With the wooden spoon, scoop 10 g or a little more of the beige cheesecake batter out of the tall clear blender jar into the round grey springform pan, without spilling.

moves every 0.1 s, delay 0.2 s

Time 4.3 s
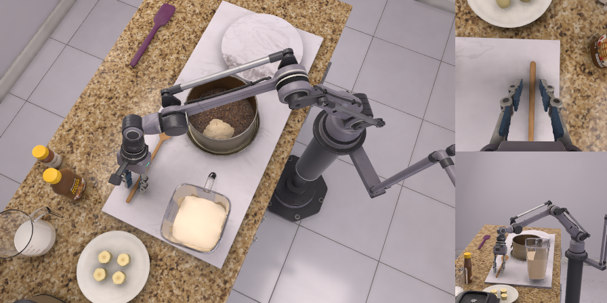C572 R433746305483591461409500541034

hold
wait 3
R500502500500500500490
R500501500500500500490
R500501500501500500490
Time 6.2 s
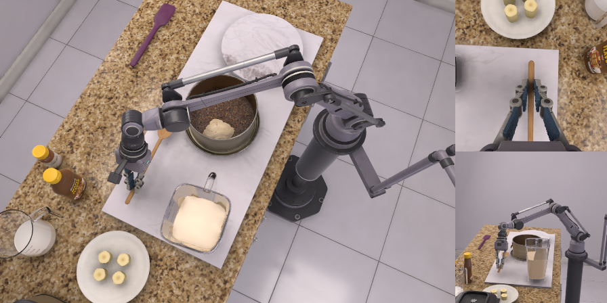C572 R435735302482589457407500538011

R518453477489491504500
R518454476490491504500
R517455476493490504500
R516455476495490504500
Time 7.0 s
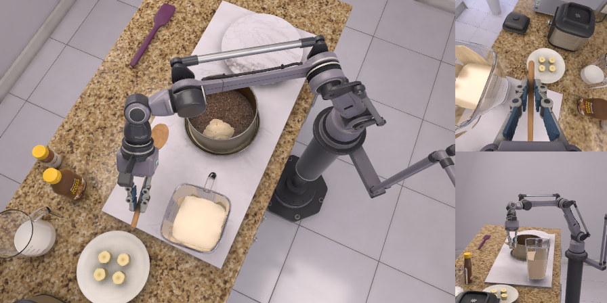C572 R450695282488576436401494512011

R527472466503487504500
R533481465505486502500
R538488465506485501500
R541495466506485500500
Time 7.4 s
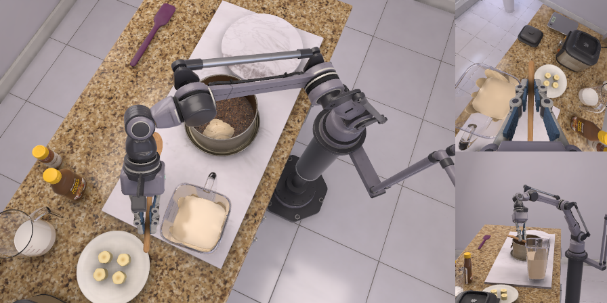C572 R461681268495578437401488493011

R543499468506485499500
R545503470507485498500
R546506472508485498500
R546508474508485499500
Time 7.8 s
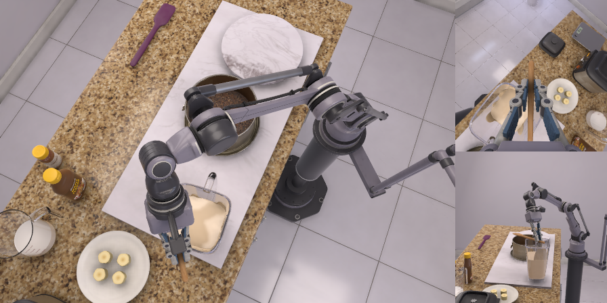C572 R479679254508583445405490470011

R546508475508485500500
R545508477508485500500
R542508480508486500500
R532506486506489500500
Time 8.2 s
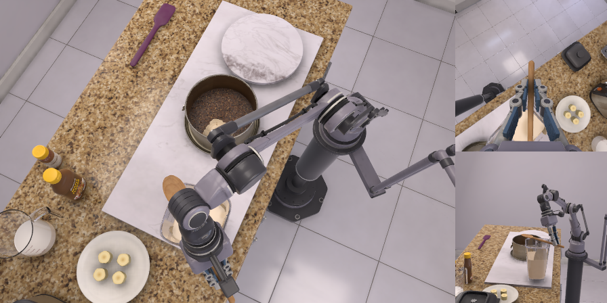C572 R499682243520589459414495449011

R520503491504493500500
R509501496
hold
hold
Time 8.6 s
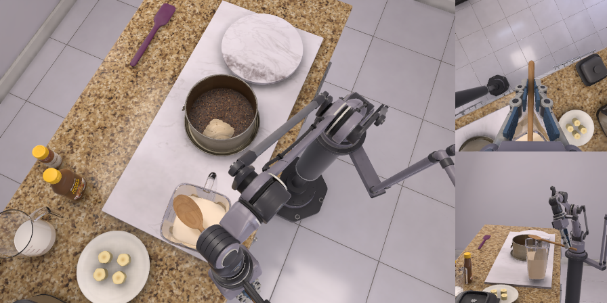C572 R511684238524592469422499437011

hold
R500496500498500498500
R500492500496500496500
R500485501492500493500
R499480502488500491500
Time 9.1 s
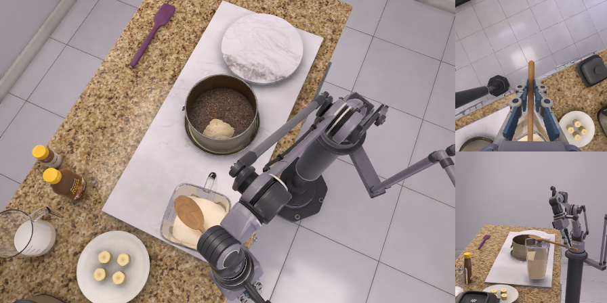C572 R512684238526591468422500437011

R498477504486500490500
R496476506486500489500
R495476508486500488500
R494478509485500488500
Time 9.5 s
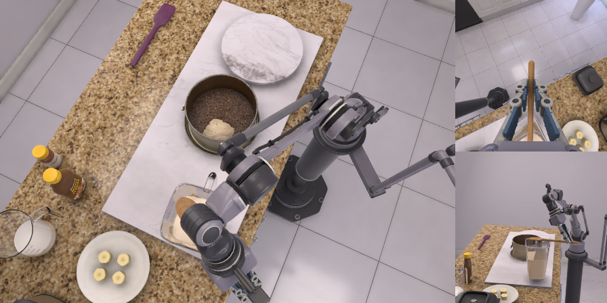C572 R512676239537581455422500437011

R493481510485500489500
R491483512486500489500
R490485513486500489500
R490488514485500489500
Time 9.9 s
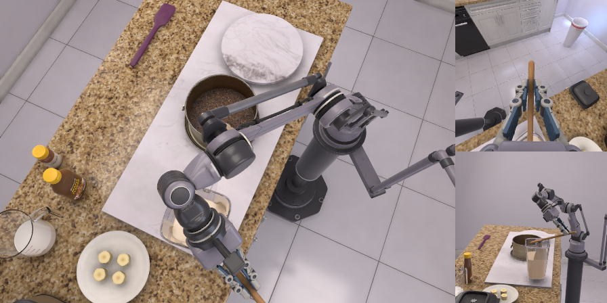C572 R509666242549562439422500437011

R490493514486500488500
R489498515486500488500
R488504516486500489500
R487509517487500490500
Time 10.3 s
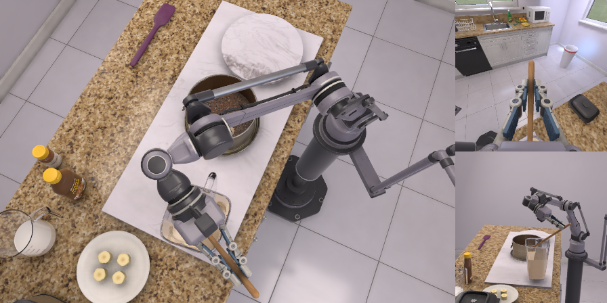C572 R505661247557541429422500437011

R488515516491499493500
R489521515495499496500
R490524513498500498500
R491524511
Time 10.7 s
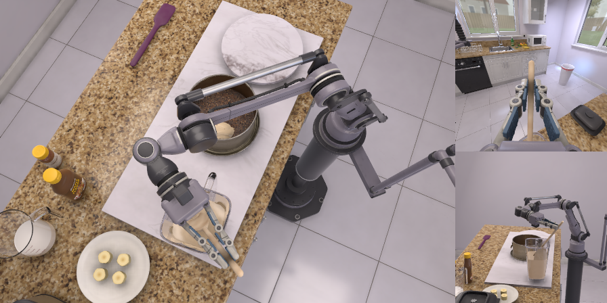C572 R499665255562515423422500437011

R495519506502500502500
R498512502505500504500
R502503497507500505500
R506494492507500506500
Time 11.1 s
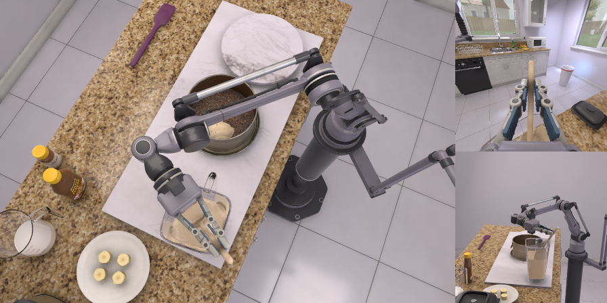C572 R495674259563513423422500437011

R509490488509500507500
R511490485511500508500
R513492483513500510500
R514495482514500511500
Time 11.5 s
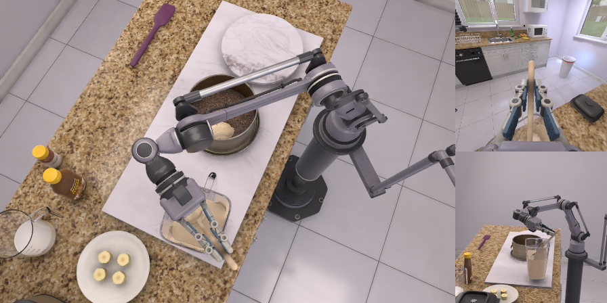C572 R497673257561527425422500437012

R515499482514500511500
R514503482514500511500
R513507483514500512500
R512510484514500512500
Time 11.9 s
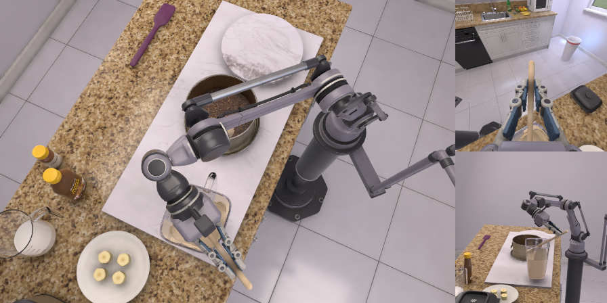C572 R503671249555551434423501437011

R511513486514500511500
R509515488514500511500
R508515490514500511500
R506514492514501511500
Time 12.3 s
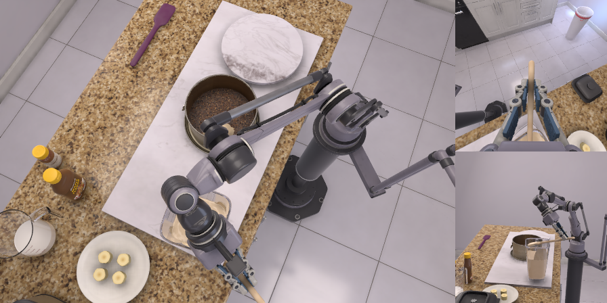C572 R509676242544573447423500437011

R504513494514501511500
R503511496513500511500
R502508497510500508500
R501505498506500505500
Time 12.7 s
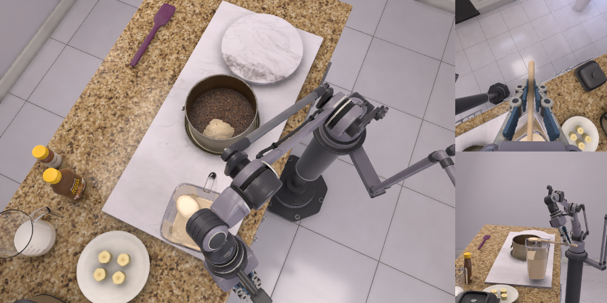C572 R511681239531587461422500437011

R501502500503500502500
R500501500
hold
hold
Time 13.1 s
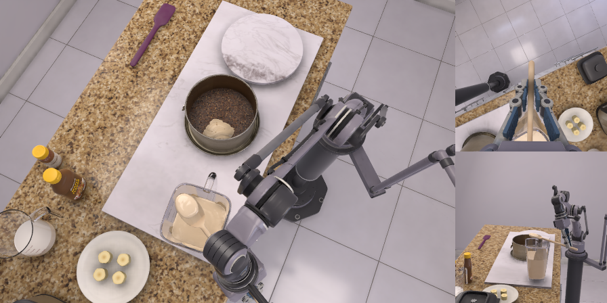C572 R512684238522594473422500437011

hold
hold
hold
hold
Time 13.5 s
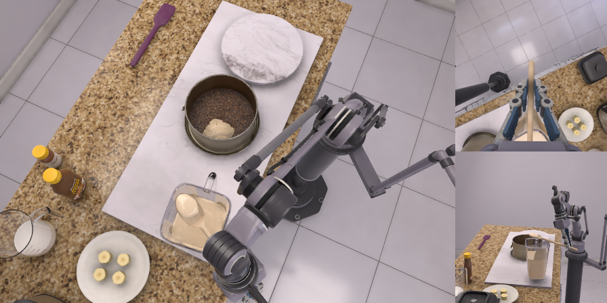C572 R512684238522594473422500437011

hold
hold
R503500507501499500500
R507500516500497500500
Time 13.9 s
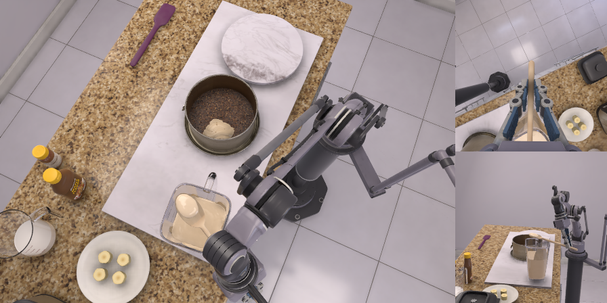C572 R512684238522594473422500437011

R512499530499496500500
R517499541500495500500
R519500547500495500500
R518502548500496499500
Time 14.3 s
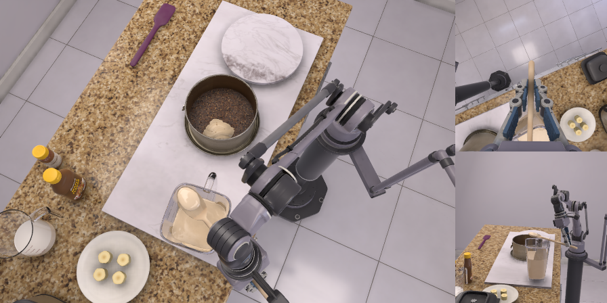C572 R515684245523594473424500434011

R515505548500497499500
R513508547
R511511545
R510514544501501500500
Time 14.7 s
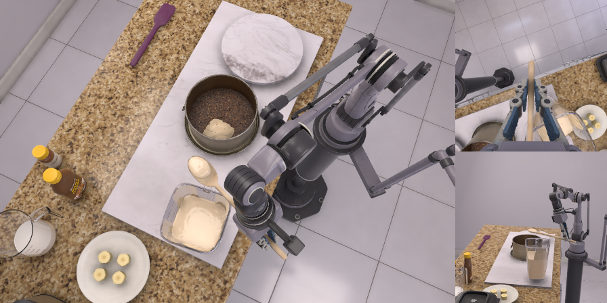C572 R522686266525593473428500430011

R508516543
R506518542501502500500
R505519540501502500500
R504520537501502500500
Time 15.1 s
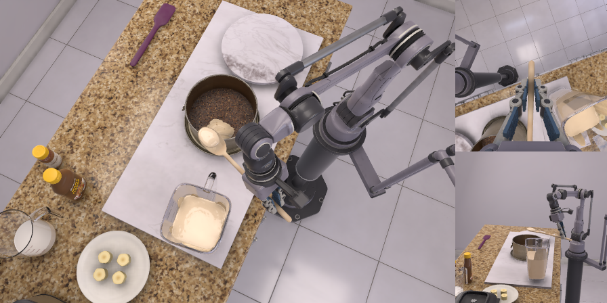C572 R526692285525593473428499431011

R503521535501503500500
R502522534501503501500
R501522534500502501500
R501520533497502502500
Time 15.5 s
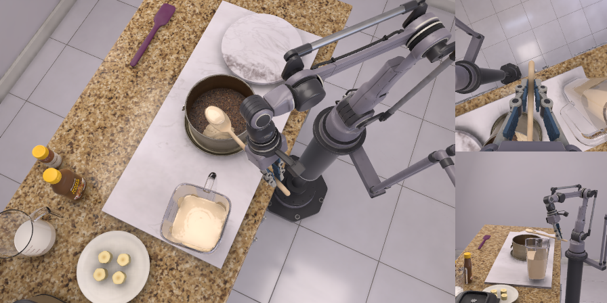C572 R528701302525593472425500434011

R501513527492502505500
R501505519487502507500
R501498511485502508500
R501494506485501508500
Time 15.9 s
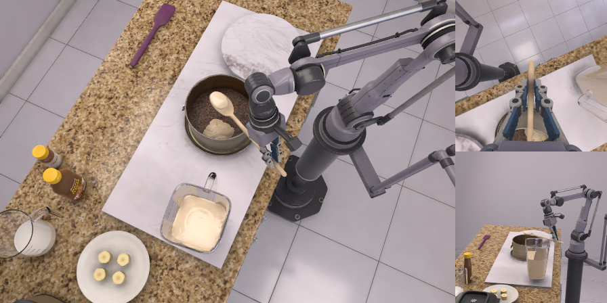C572 R528709315520591465423493436011

R500492504485501508500
R500492504484502508500
R500493504484503508500
R500493504484503508500
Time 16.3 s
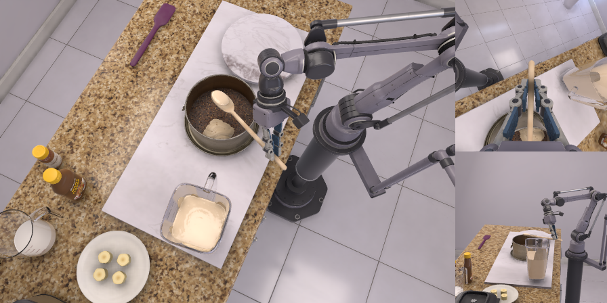C572 R528707319510582444424469443011

R499493504484504508500
R499494504484504508500
R499494505484504507500
R499494505484505507500
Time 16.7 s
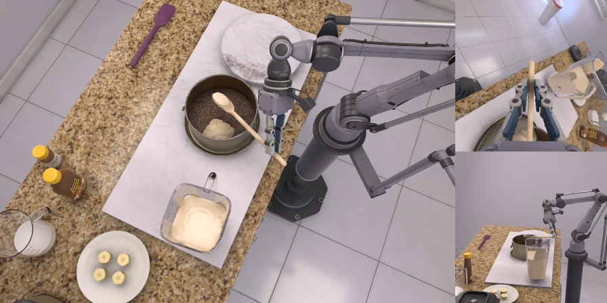C572 R528704321497566425426448457011

R499495505484506507500
R498495505485506507500
R498495505485506507500
R498495505485507507500
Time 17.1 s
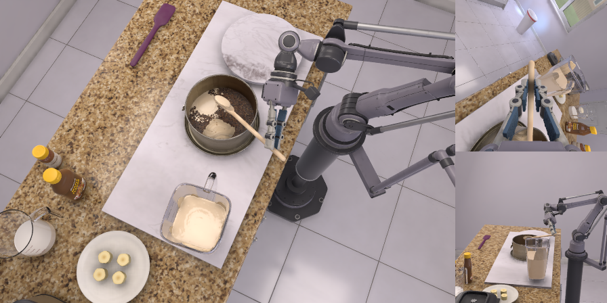C572 R527701323485544411430432478011

R497495505485508507500
R497496505485508507500
R496496506485508506500
R497496505487507506500
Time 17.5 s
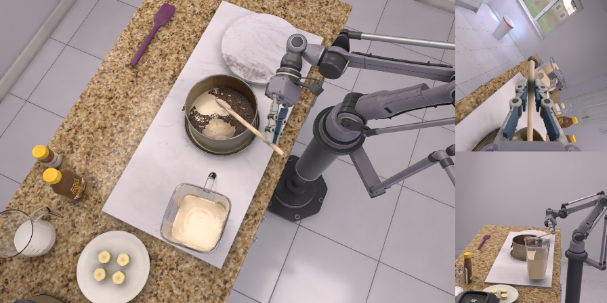C572 R526699325474524406436423499011

R498497504490505504500
R499498502494504502500
R499499501497502501500
hold
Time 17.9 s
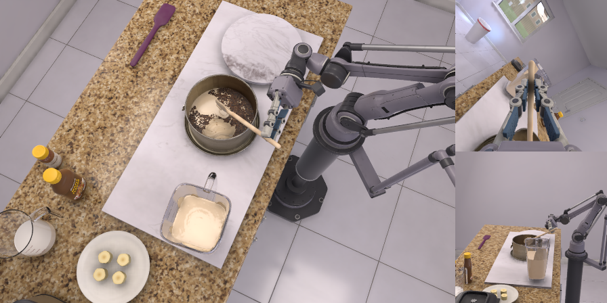C572 R525698327462499408444421524011

hold
hold
hold
hold
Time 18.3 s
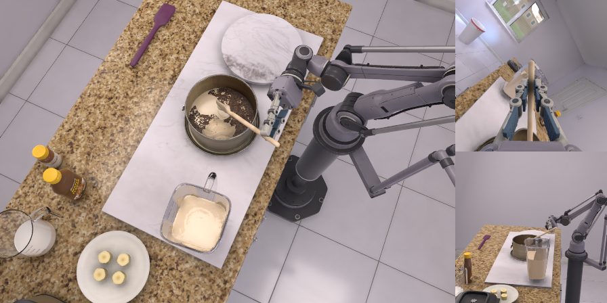C572 R525697328460496408445421527011

hold
hold
hold
hold
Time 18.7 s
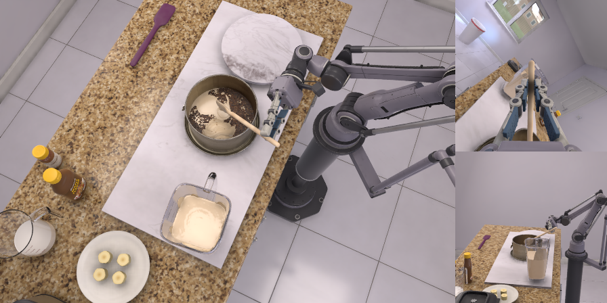C572 R525697328460497408445421527011

hold
hold
hold
hold
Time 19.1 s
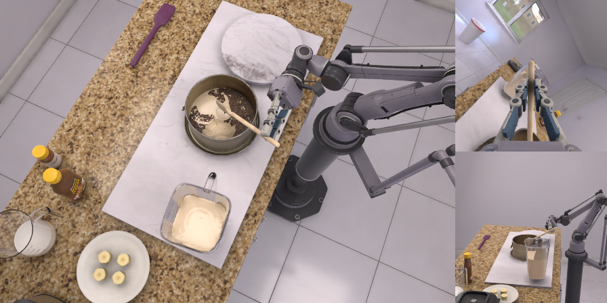C572 R525697328460497408445421527011

hold
hold
R500500499502499500500
R500501496505498498500
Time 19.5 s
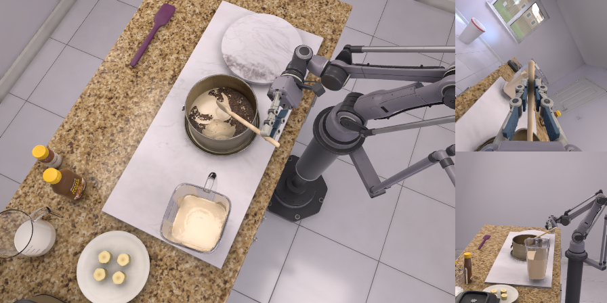C572 R525697328460497408445421527011

R499503493510497496500
R498504491513496495500
R498504490515495493500
R498504489516496492500
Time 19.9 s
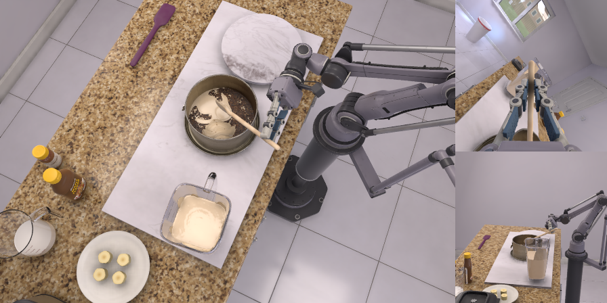C572 R524698326463505407442421519011

R498505489516496492500
R497505490516496492500
R496505491516497491500
R495506491516498491500
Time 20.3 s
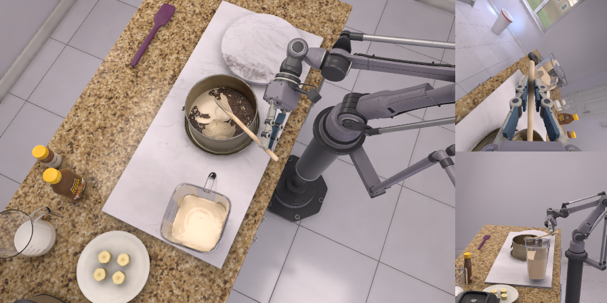C572 R524700321471530409433426496011

R494506491516499491500
R494506491515499491500
R494506491515499490500
R494506491515500490500
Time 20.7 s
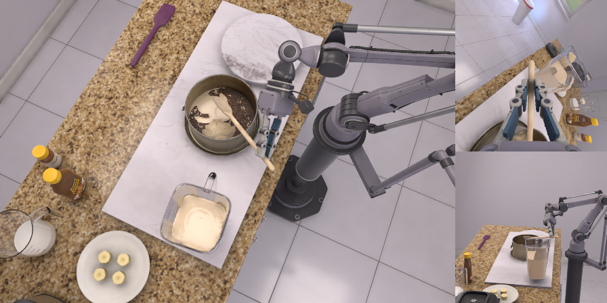C572 R522703317481555419424439477011

R493506492515500490500
R493507493515500489500
R493507492515501489500
R493506491514502489500
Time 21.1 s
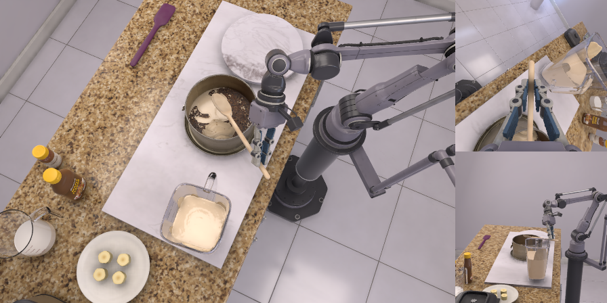C572 R519705313491574434417458464011

R493504489514501489500
R495501485514500488500
R499494475513498489500
R503487467511496492500
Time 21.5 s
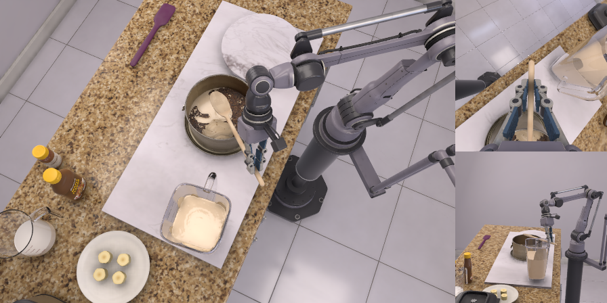C572 R516708309504588452411481458011

R507481463506493495500
R510477461502492498500
R510475461500491499500
R509475461499491500500
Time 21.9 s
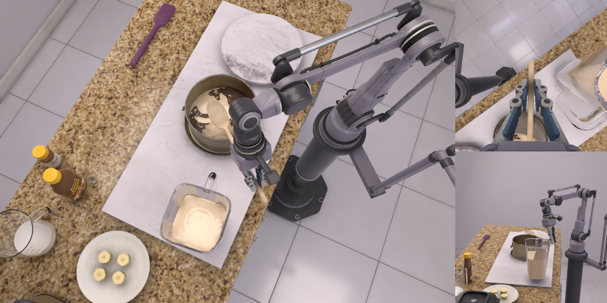C572 R517704298516593467412498453011

R507477460499492500500
R504479459499493500500
R498482457500494500500
R493486455500496500500
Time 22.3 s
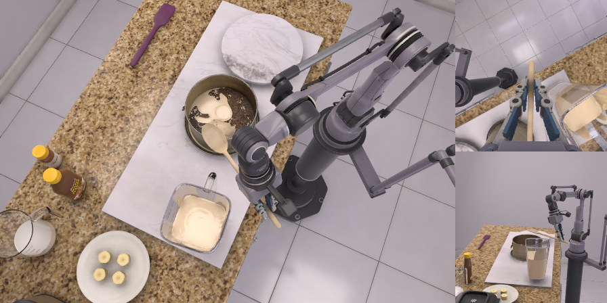C572 R522692279521593471420500441011

R488490453499498500500
R484493452499499500500
R482496452
R483498456499501500500
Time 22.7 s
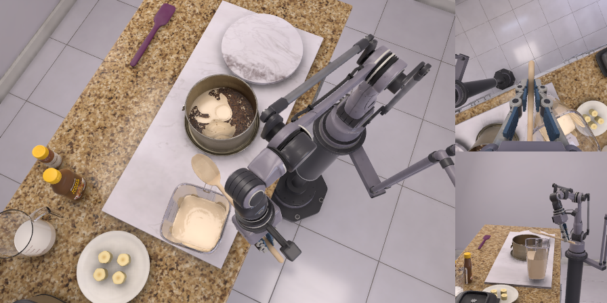C572 R520686259523593473424500435011

R487500467499502500500
R491500479
R496500489
hold
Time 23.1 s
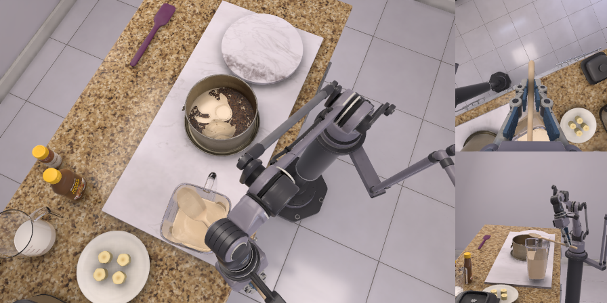C572 R513685241523593472423500436011

R499500500500501500500
hold
hold
hold
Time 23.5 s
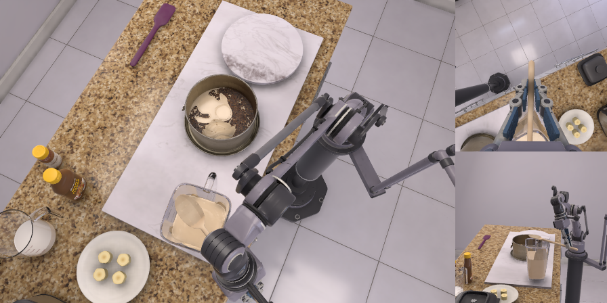C572 R512685238523593472423500437011

hold
hold
hold
hold
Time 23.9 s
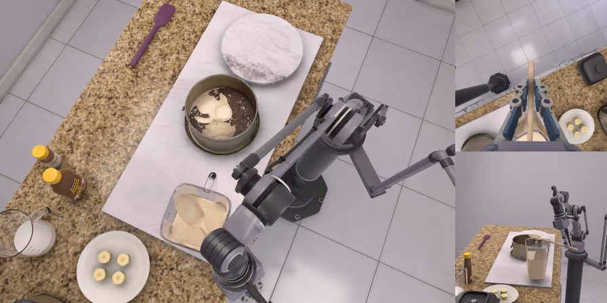C572 R512685238523593472422500437011

R501496500498500499500
R501491500495500497500
R500485501491500493500
R499479502488500490500
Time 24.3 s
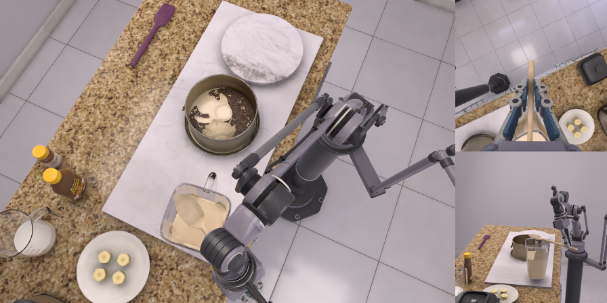C572 R512684238523593471422500437011

R496476503486500489500
R495476505486500489500
R494477508485500489500
R493478509485500488500
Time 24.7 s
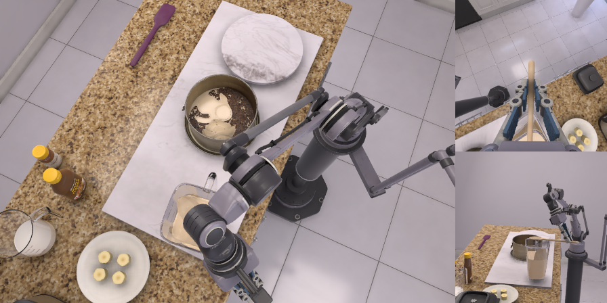C572 R512676239535583456422500437011

R492480511485500488500
R491483513485500488500
R489488514486500489500
R488493515486500489500
